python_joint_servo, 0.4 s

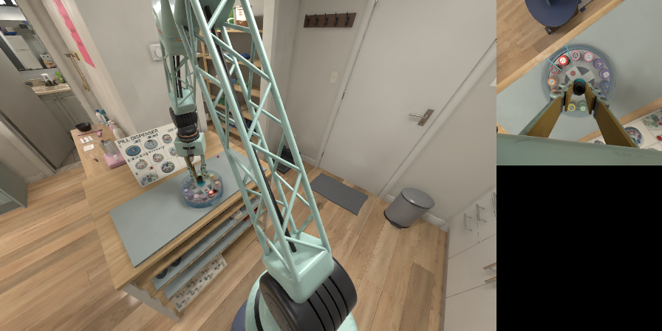R joints 10 32 117 -1 30 -150, 683 -115 141, 1 -1 -100, 64 77 0, 32. Torso joints 166. Base. Camera 41 150 746, 55 -54 -64, -70 -71 0
arm.servo_j([0.172, 0.559, 2.048, -0.010, 0.528, -2.612])
arm.gripper.move(0.032)
torso.move(0.166)
base.move(0.000, 0.000, 0.000)

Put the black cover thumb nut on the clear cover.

arm.servo_j([0.172, 0.562, 2.048, -0.006, 0.528, -2.616])
arm.gripper.move(0.027)
